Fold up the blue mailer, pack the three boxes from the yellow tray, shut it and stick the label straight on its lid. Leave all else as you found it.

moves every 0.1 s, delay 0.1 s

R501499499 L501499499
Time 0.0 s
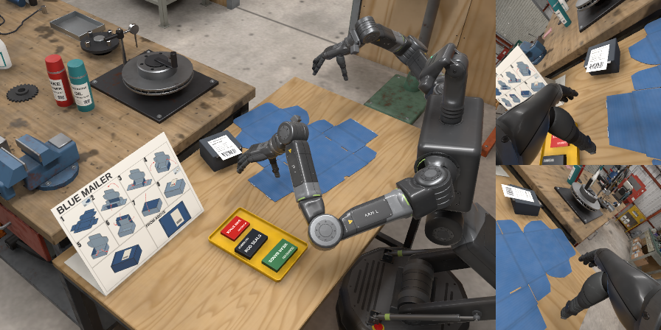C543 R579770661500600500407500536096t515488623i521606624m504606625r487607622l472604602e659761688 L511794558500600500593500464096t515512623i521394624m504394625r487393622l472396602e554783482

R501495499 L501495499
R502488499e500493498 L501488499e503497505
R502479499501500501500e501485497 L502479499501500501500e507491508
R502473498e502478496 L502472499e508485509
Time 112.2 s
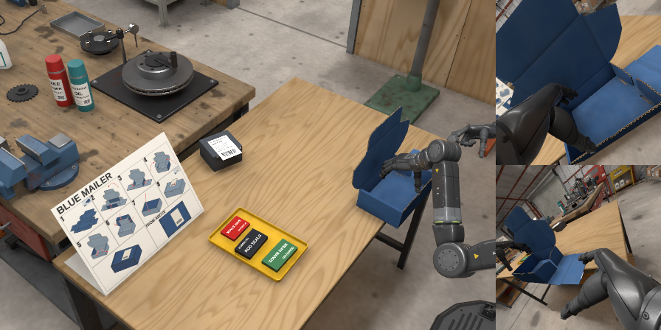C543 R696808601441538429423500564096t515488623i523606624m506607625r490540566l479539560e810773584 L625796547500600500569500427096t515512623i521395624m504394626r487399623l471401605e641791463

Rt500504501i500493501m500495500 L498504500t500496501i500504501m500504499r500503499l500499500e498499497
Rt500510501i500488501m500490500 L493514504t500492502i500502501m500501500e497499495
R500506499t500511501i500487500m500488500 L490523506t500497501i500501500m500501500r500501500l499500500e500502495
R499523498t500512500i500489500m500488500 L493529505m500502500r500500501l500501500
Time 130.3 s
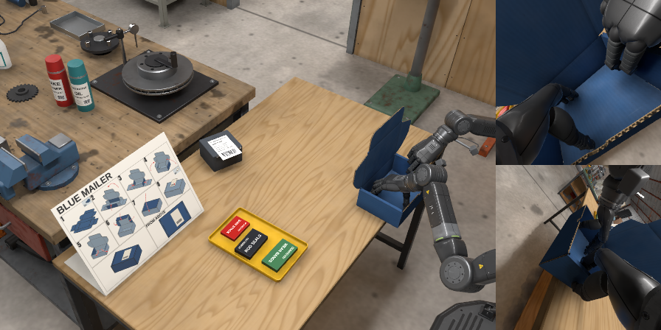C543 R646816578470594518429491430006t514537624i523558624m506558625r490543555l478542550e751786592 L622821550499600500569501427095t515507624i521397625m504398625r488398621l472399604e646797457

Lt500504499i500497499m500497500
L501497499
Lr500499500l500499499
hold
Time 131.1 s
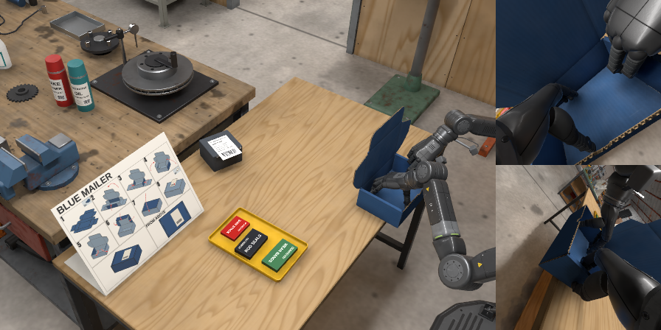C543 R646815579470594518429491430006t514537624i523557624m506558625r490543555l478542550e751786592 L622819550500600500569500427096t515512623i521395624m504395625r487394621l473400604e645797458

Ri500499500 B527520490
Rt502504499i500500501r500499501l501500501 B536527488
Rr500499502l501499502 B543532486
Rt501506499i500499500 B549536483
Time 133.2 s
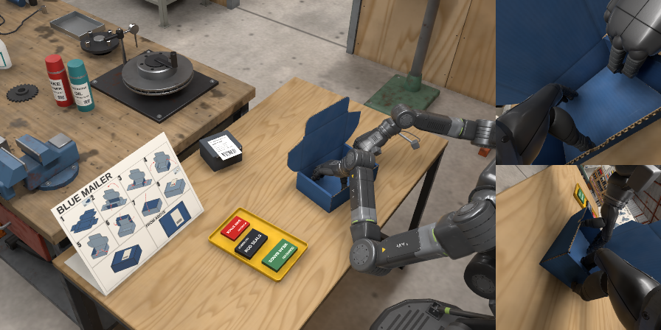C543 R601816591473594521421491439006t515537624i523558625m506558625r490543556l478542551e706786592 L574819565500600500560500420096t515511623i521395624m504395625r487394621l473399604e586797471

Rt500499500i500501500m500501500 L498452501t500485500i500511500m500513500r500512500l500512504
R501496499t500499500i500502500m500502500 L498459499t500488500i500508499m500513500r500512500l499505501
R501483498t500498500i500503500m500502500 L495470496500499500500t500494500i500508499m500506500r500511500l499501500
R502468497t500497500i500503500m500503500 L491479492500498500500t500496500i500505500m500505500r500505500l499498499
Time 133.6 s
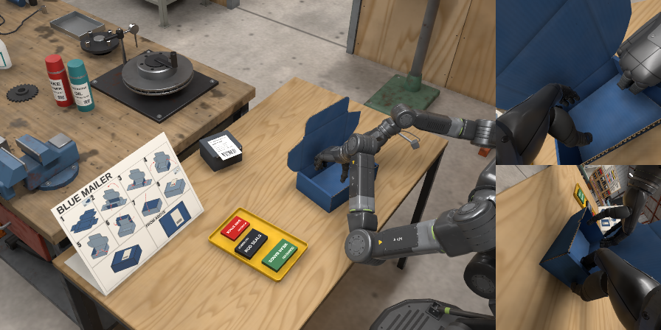C543 R601815591473594521421491439009t514535624i523559625m506559625r490543556l478542551e706786592 L573802566500600500560500420071t515494624i521408625m504409625r488408621l473415610e583791477

R503461497t500493500i500507500m500506500r500499502l500499502 L484488487500496500500i500505500m500504500r500503500
R504464497499502501500m500506500r500499504l501497503 L478494482500494500500t500495500i500501500m500501500
R506473500495506502500t501495500r500497505l501498505 L469498475500492500500t500499500i500502500m500502500l499495498
R509481504490511504500r500499506l500499503 L465499471500491500500t500501500m500501500r500501500l499496499
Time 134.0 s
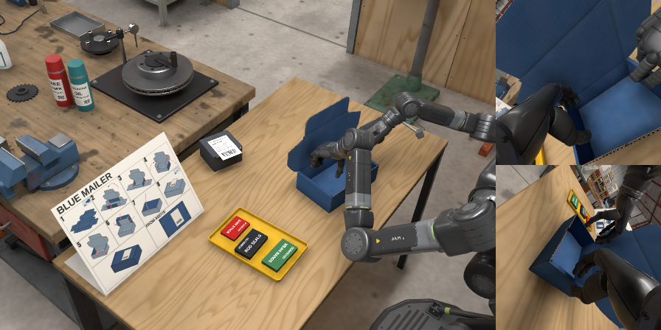C543 R602802590472594521421490440021t514529624i523565625m506565625r490542558l478540553e706781596 L567797562500600500564500423060t515490624i521414625m504415625r488414621l473417611e580789475

R513488507486515505500m500501500r500500504l500500502 L475499479500494500500
R515492508484517507500r500501503l500500502
R516494509483518507500r500500502
R516494509483518507500l501500502
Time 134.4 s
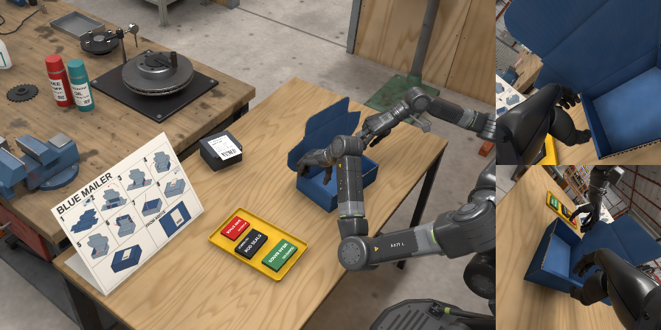C543 R606796592468594510412475460025t515527624i523566625m506567625r490541564l478539557e714782595 L556797554500600500571500429060t515490624i521415625m504415625r488415621l473415610e577789469

R516494509484518507500r500499501
R516495509484519507500l500500502
R515495508483519507500r500500501l500500501
R515494507483518507500i500501500
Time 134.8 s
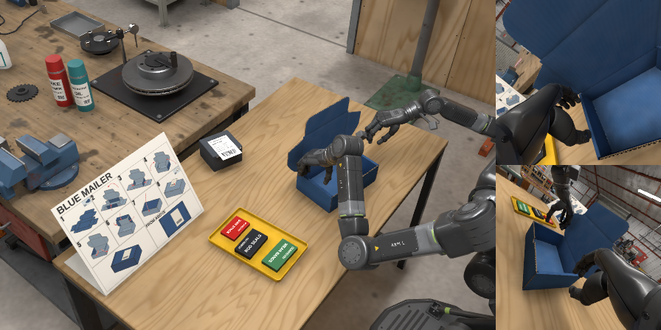C543 R613794596459591497409459492025t515527624i523566625m506567625r490540566l479539559e726786591 L557797554500600500571500429060t515491624i521415625m504415625r488415621l473415610e577789469

R515494508484518507500
R514495509484518507500
R512495511484518507500
R509495513483518507500
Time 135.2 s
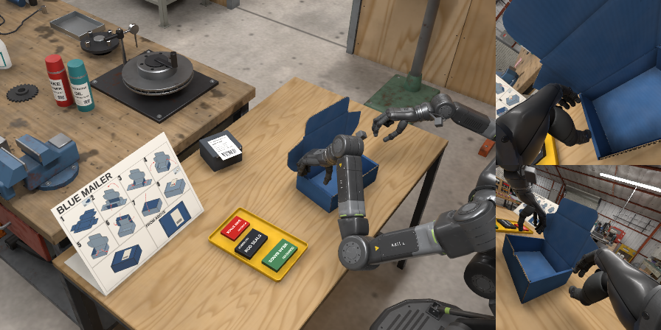C543 R618792599448584488416452527026t515527624i523567625m506567625r490540566l479539559e735789585 L557797554500600500570500429060t515491624i521415625m504415625r488415621l473415610e577789469

R505495516483518506500
R501496519483519506500
R495496523484519507500
R490497526484519507500
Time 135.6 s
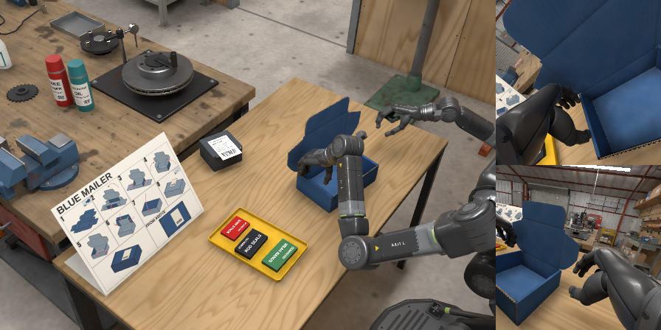C543 R620789606436575483432455559026t515527624i523567625m506567625r490540566l479539559e736796577 L557797554500600500571500429060t515491624i521415625m504415625r488415621l473415610e577789469

R487496529484518507500
R486496530484518507500
R486496530484519506500
R486496530484519506500
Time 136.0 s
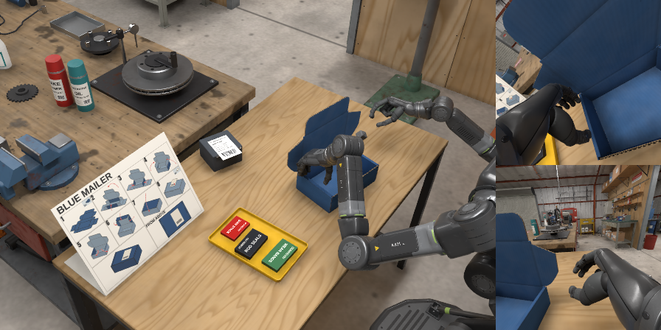C543 R615788619424563485456466583026t515527624i523567625m506567625r490540566l479539559e724803572 L557797554500600500571500429060t515491624i521415625m504415625r488415621l473415610e577789469

R486496530483519507500
R486496529484519507500
R486496530484519507500
R487496527485517506500e462496497
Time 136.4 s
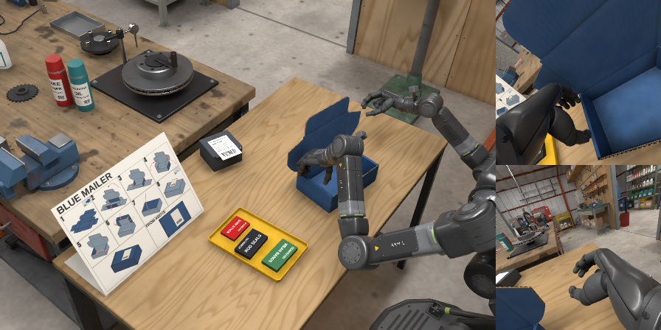C543 R609787632415552493483486598026t515527624i523567625m506567625r490540566l479539559e706807568 L557797554500600500571500429060t515491624i521415625m504415625r488415621l473415610e577789469

R492497517490511504500e478495501
R497497506
hold
hold
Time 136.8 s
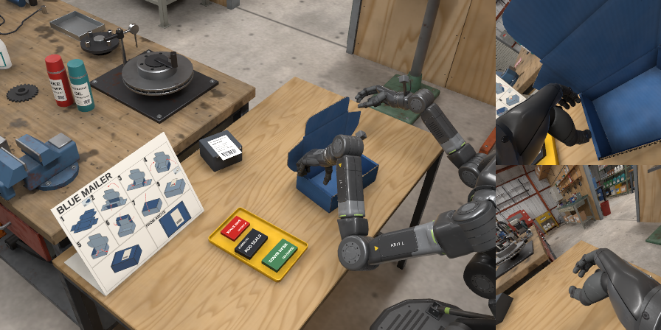C543 R605786640411547500500500600026t515527624i523567625m506567625r490540566l479539559e696805568 L557797554500600500570500429060t515491624i521415625m504415625r488415621l473415610e577789469

hold
hold
hold
R502498498 L500499499
hold
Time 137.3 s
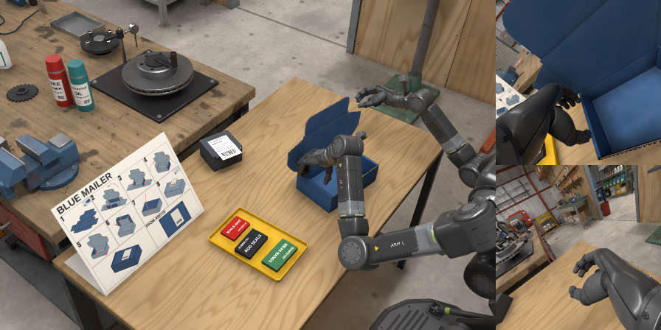C543 R605786640412547500500500600026t515527624i523567625m506567625r490540566l479539559e696805568 L557797554500600500571500429060t515491624i521415625m504415625r488415621l473415610e577789469

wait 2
Ri500500501
Rt500496501i500506502m500502501r500500501
Rt499484502i500515502m500512502r500498512l501498505
Rt500471501i499528501m499524503r498508537l501501526
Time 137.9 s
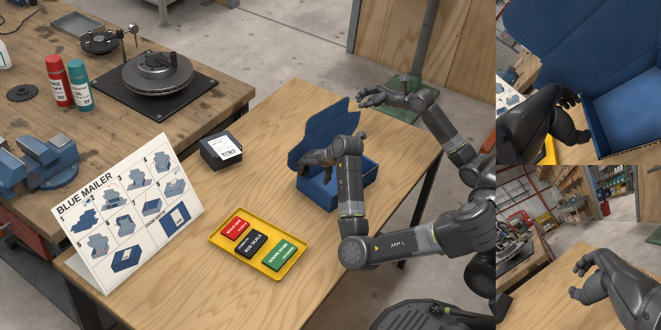C543 R606785640412547500500500600031t515524625i524571626m506569626r490540567l479539560e696805567 L557797554500600500571500429060t515491624i521415625m504415625r488415621l473415610e577789469

Rt500468498i498528499m498528501r497539552l497524546
Rt501477497m498526498r495564539l491559537
Rt500489497i498509497r499548517l492558515
Ri499506498r501524500l497538495
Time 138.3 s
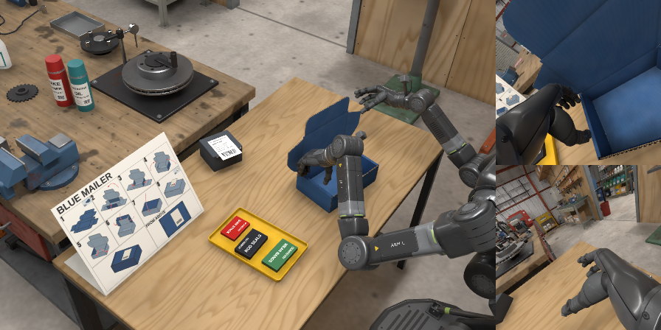C543 R606785640412547500500500600096t515490624i522600626m504602627r486589624l473579610e696805567 L557797554500600500571500429060t515491624i521415625m504415625r488415621l473415610e577789469

Rr501512498l500514494
Rl501506497
hold
hold
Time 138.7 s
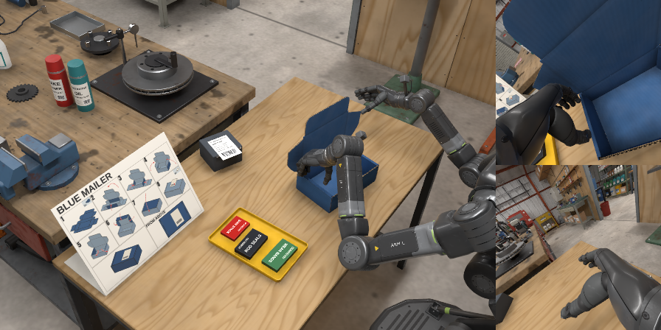C543 R606785640412547500500500600096t515488623i521605624m504606626r487606622l472604602e696805567 L557797554500600500571500429060t515491624i521415625m504415625r488415621l473415610e577789469

hold
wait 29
L500507500
L500515501
L501516500
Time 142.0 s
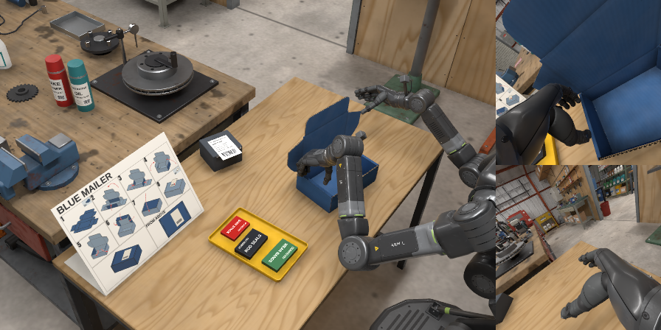C543 R606785640412547500500500600096t515488623i521606624m504606626r487607622l472604602e696805567 L557798554500600500571500429060t515491624i521415625m504415625r488415621l473415610e577789469

L501512499
L500510499
L500511499
hold
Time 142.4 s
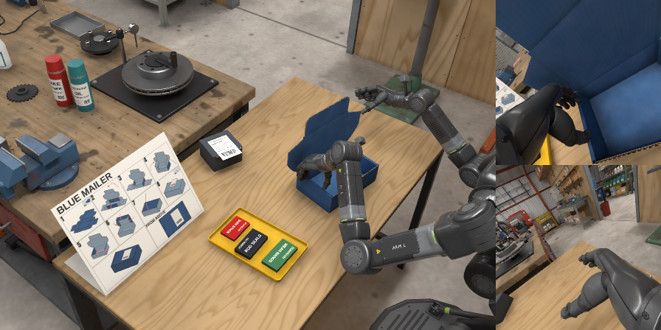C543 R606785640411547500500500600096t515488623i521606624m504606626r487607622l472604602e696805567 L557802554500600501570501429060t515491624i521416625m504415625r488415621l473415610e579791467

L500511498t500499501
L500511498i501500500
Li501499500
hold
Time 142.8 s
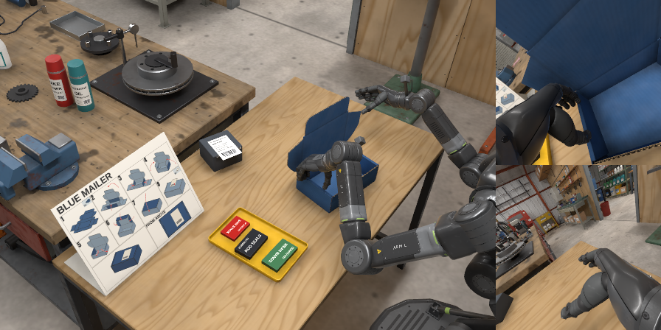C543 R606785640411547500500500600096t515488623i521606624m504606626r487607622l472604602e696805567 L557803555500600500571500429060t515491624i520416625m504415625r488415621l473415610e579791467

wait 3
R498499500
Lt501499501i501499501
R498500500
hold
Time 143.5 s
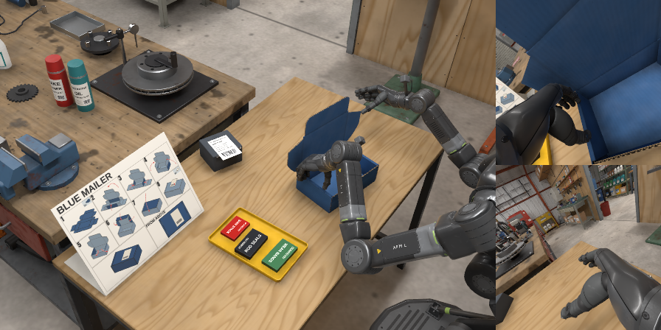C543 R606785640411546500500500600096t515488623i521606624m504606626r487607622l472604602e696805568 L557803555500600500571500429060t515491625i521416625m504415625r488415621l473415610e579791468

Ll500497499
Lt500496500i500502500m500501500l500499499
Lt500492499i500504499m500502500l500499499
Ll499498499
R499499500 Lm500502500
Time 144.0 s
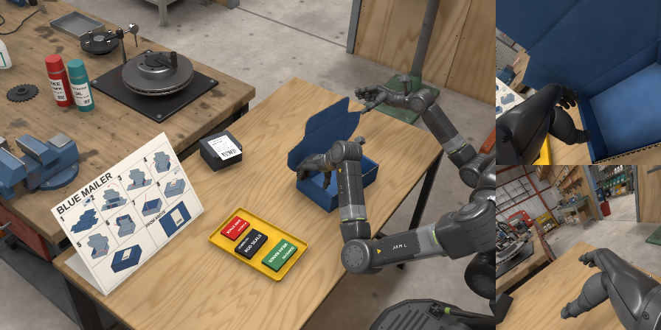C543 R606785640411546500500500600096t515488623i521606624m504606626r487607622l472604602e696805567 L557803555500600500571500429060t515491625i521416626m504416625r488415621l474416611e579791468

Lt501493500i500502500m500501500
Lt501495500i500501500m500499500
Lt501496500
Lt501497500
Li500500501
Lt501498500
hold
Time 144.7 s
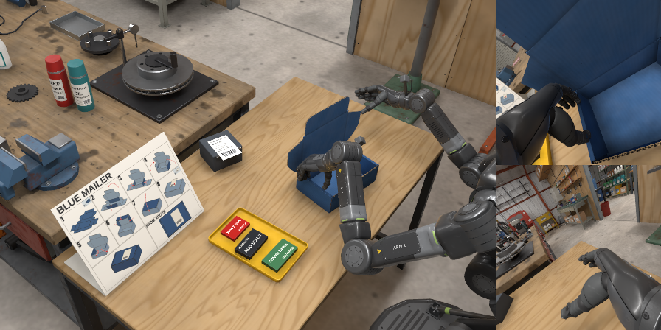C543 R606785640411546500500500600096t515488623i521606624m504606626r487607622l472604602e696805568 L557803555500600501570500429059t514491624i521417625m504417625r488415621l473417611e579791467

Li500499500
Lt501499501
hold
hold
Lm500499500
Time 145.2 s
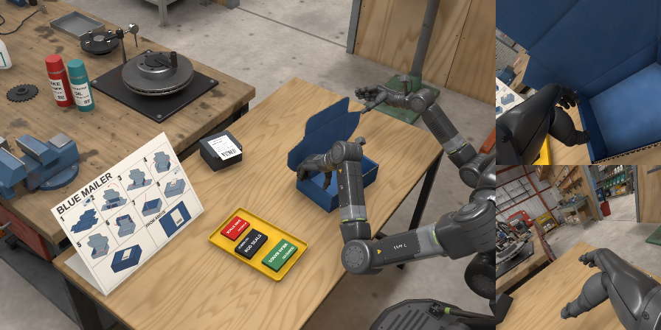C543 R606785640411546500500500600096t515488623i521606624m504606626r487607622l472604602e696805568 L557803555500600501570501429059t514491624i521417625m504417625r488415621l473416611e579791467

hold
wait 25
L500496496e496497497
L499484494t501501500i500497500m500498500r500499500l499496499
L496478491t500504500i500496500m500496500r500497500l499493498
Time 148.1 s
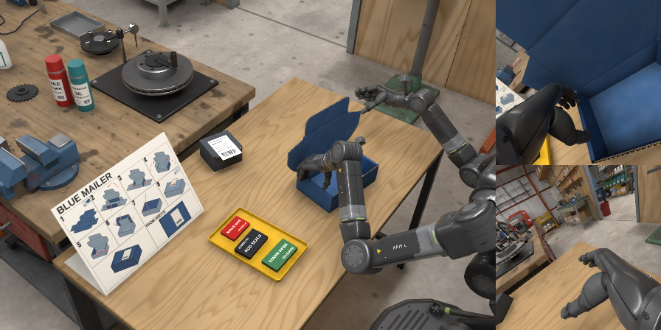C543 R606785640411547500500500600096t515488623i521606624m504606626r487607622l472604602e696805568 L557802554500600499570499429059t515490625i521416625m504416625r488415621l473416611e578791467

L495482487501499500500t500505500i500495500m500496500r500496500
L492490480l500495498
L488497473500499500500r500498500
L481503462500498500500
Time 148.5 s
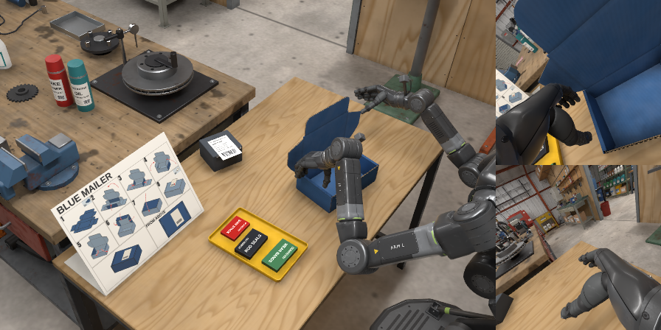C543 R606785640411547500500500600096t515488623i521606624m504606626r487607622l472604602e696805568 L554796549500600501571500430068t515495625i521411625m504412625r488411621l473411609e575789465

L475506454500497500500
L473507450500497500500
L473506450500498500500
L474506449500498500500
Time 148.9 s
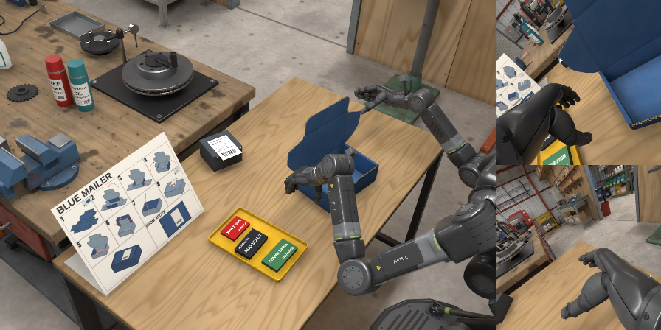C543 R605785640412547500500500600096t515488623i521606624m504606626r487607622l472604602e696805568 L545798532500600501573500432069t515495625i521411625m504412625r488411622l473412610e574790448

L474506450499497500500
L474507450499497500500
L474507451500497500500
L473506450
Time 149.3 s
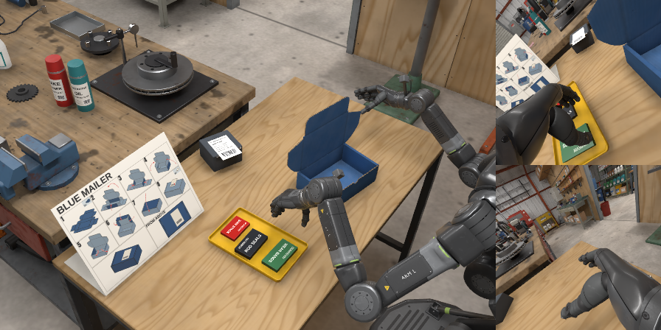C543 R605785640412547500500500600096t515488623i521606624m504606626r487607622l472604602e696805568 L533801511500600500576500435069t515495625i521411625m504411625r488411622l473412610e575788429

L475505453500498500500
L485503470
hold
L501499500
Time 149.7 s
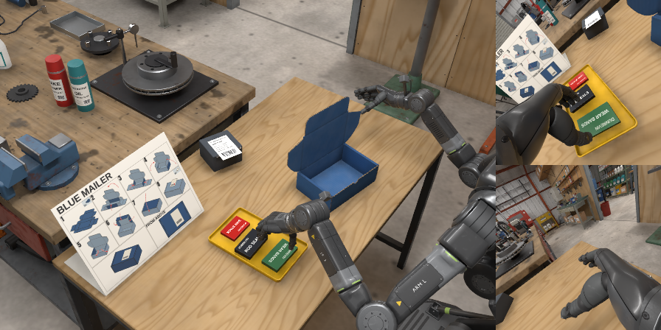C543 R605785640412547500499500600096t515488623i521606624m504606626r487607622l472604602e696805568 L523803493500600501578500437069t515495625i521411625m504411625r488411622l473412610e578784414

hold
hold
hold
hold
R503499500 L502499501
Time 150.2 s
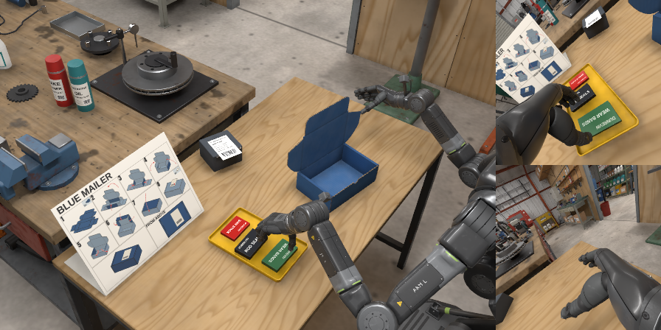C543 R605785640412547500500500600096t515488623i521606624m504606626r487607622l472604602e696805568 L523803493500600500578500437069t515495625i521411625m504411625r488411622l473412610e578784414

hold
hold
L501499500
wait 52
L500508498
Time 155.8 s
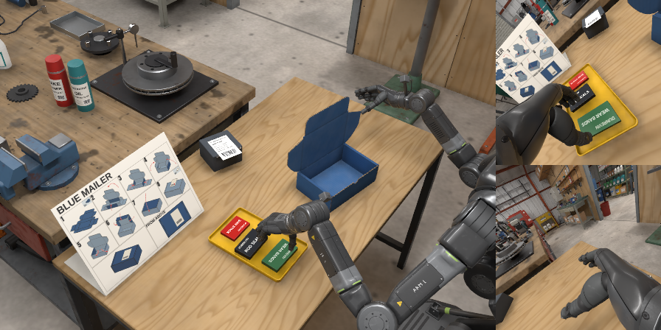C543 R606785640412547500500500600096t515488623i521606624m504606626r487607622l472604602e696805568 L523804493500600500578500437069t515495625i521411625m504411625r488411622l473412610e578784414

L498518496
L497524494
L497522495
L499521497
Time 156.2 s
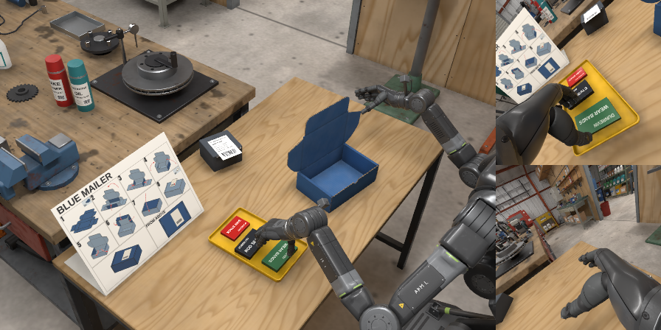C543 R606785640412547500500500600096t515488623i521606624m504606626r487607622l472604602e696805568 L522810492500600500578500437069t515495625i521411625m504411625r488411622l473412610e580786412

L500518499
L501517500
L501515500
L502509500
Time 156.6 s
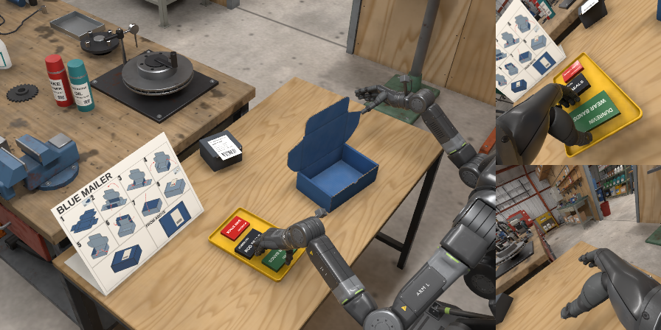C543 R606785640412547500500500600096t515488623i521606624m504606626r487607622l472604602e696805568 L522818491500600500578500437069t515495625i521411625m504411625r488411622l473412610e583788412

L501502500
hold
hold
Lt500497500i500504500m500504500r500504500l499501500
Lt500491500i500510500m500510500r500510500l499506500
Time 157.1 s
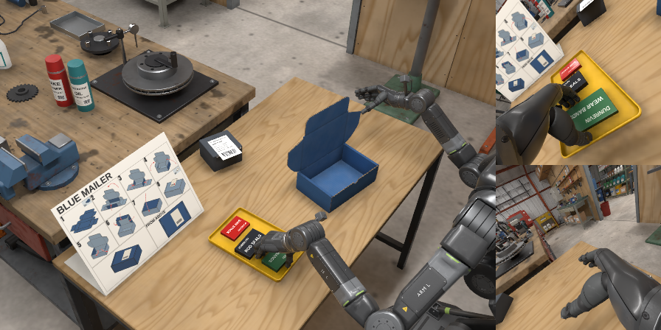C543 R606785640412547500500500600096t515488623i521606624m504606626r487607622l472604602e696805568 L522821491500600500578500437069t515495625i521411625m504412625r488411622l473413610e584789412

Lt500489500i500512500m500511500r500511500l499507499
Lt500498500i500501500m500500501r500505500l500503499
Lt501491499i500503500m500499500r500503500l500501499
Lt501482498i500506499m500502499
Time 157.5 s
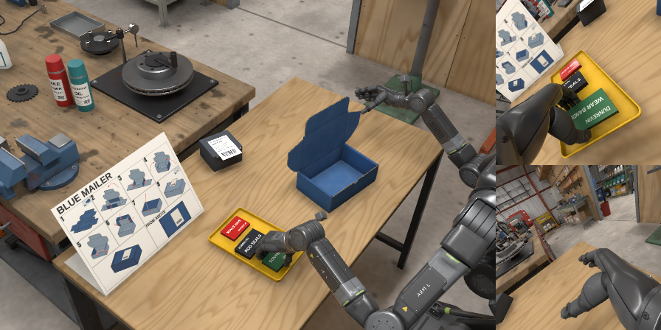C543 R606785640412547500500500600096t515488623i521606624m504606626r487607622l472604602e696805568 L522821491500600500578500437056t515490625i521419625m504419625r488420622l473420610e583789412

Lt501480497i500509499m500504499
Lt500479497i500513499m500508499
Lr500503500l500503500
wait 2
Li500512498r500503499
hold
Rt500502501i500498501m500497500r501497500l500498501 L501497500
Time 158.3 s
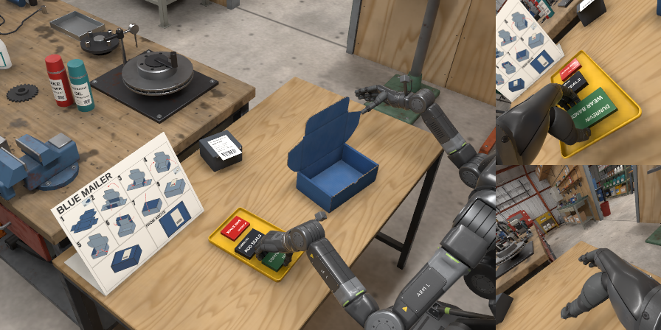C543 R606785640412547500500500600096t515488623i521606624m504606626r487607622l472604602e696805568 L522821491500600500578500437052t516487624i521420625m504420625r487420622l473423609e584789412

L501484501
L501470502
L504464506501502501500
L508468511501504502500t499479497
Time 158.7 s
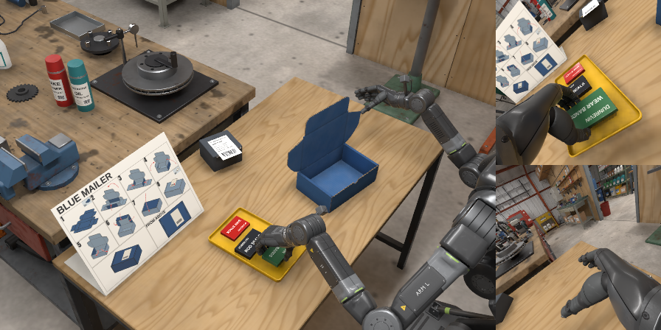C543 R606785640412547500500500600096t515490624i521604625m504603626r488604622l472602603e696805568 L522813491500600500578500437052t516487624i521420625m504420625r487420621l473423609e582787412

L512474517501505502500
L515479523502505502500
L520483533502504502500
L524484541502504502500
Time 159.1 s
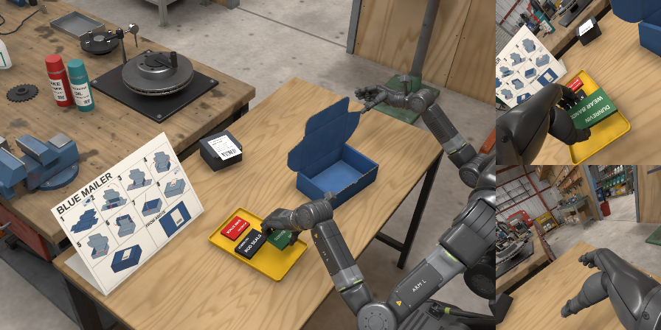C543 R606785640412547500500500600096t515490624i521604625m504603626r488604622l472602603e696805568 L527803499497600503573504432052t515487624i521420625m504420625r487420621l473423609e578785415

L527486545502505501500
L528487546502505501500
L528487547502504502500
L529487547502504502500
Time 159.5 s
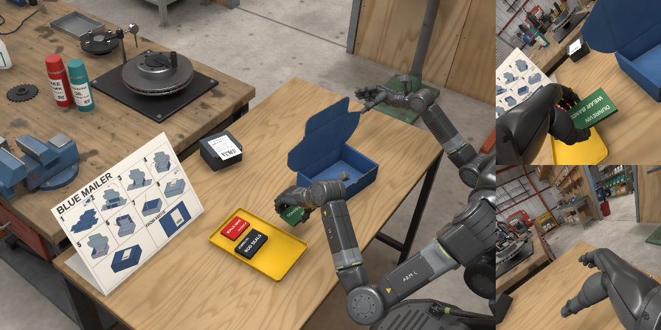C543 R606785640412547500500500600096t515490624i521604625m504603626r488604622l472602603e696805568 L538798518495600506568507427052t515487624i521420625m504420625r487420621l473423609e575789429

L530490545501504501500
L531493545500503500500
L532495544499502499500
L534497544499501499500
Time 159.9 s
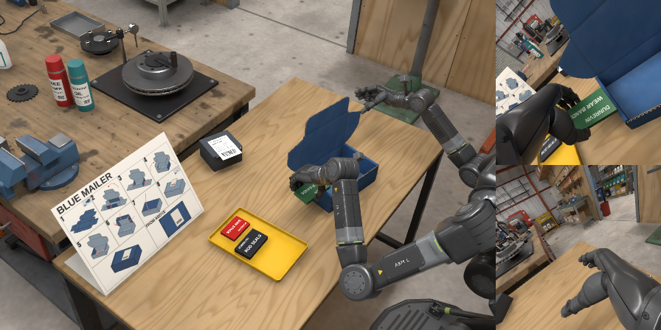C543 R606785640412547500500500600096t515490624i521604625m504603626r488604622l472602603e696805568 L550795537494600506565509424052t515487624i521420625m504420625r487420621l473423609e574791447

L534500542498501498500
L534501541498500498500
L532501539498500498500
L530502536498500498500
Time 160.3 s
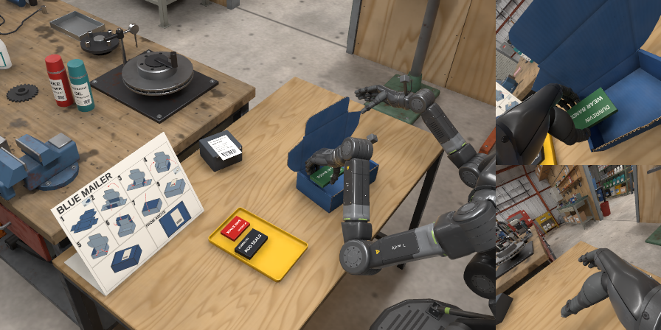C543 R606785640412547500500500600096t515490624i521604625m504603626r488604622l472602603e696805568 L565795555497600503565504424052t515487624i521420625m504420625r487420621l473423609e578791467

L525505529498500498500e506493526
L519509521e499491515
L512515513e496494504
L507520508500500499500e500501500
